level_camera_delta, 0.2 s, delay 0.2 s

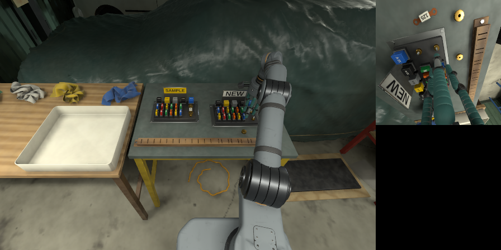R 328 680 687, -7 100 0, 50 4 -86, 41. Base. Head 0 49. Camera 755, 0 75 66, 100 0 0

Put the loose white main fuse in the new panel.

R570496496522521503489 B500500500
